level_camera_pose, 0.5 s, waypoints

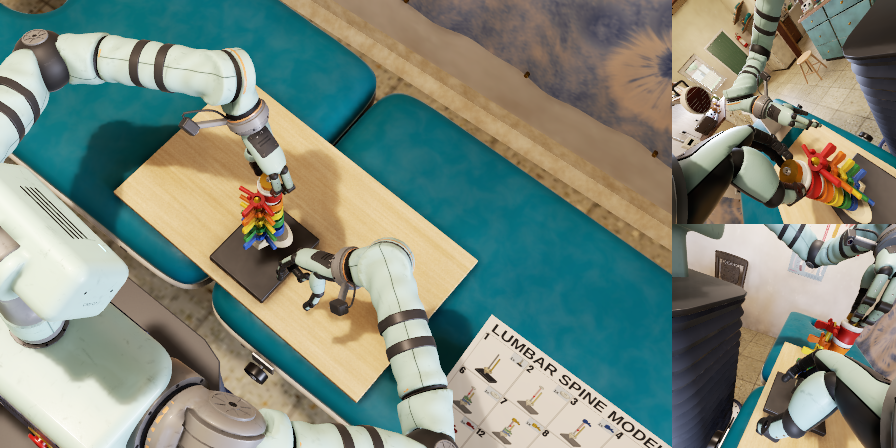R -4 1422 475, -35 89 -30, -66 -1 75, 34, tips 12 7 104, 13 71 105, 5 36 62. L -48 1326 624, 0 100 0, -70 0 71, 30, tips 13 -18 105, 20 -60 105, 6 -61 105. Camera 2339, 4 92 38, 100 -4 0
R499856369465589470434499575034t500500500i500500500m500500500 L488831406500600500430500571030t500500500i500500500m500500500

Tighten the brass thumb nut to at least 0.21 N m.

L488832406500600500429500570009t501483496i499510498m500508498
